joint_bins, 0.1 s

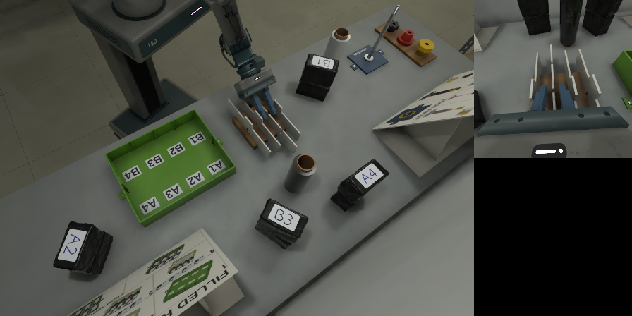R joints 19 59 29 131 28 -68 156, 569 0 49, 76 -25 -60, -30 -95 1, 24. Torso joints 563. Camera 792 -460 741, -26 37 -89, 78 62 3

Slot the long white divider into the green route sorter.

128 128 128 128 128 128 128 0 128
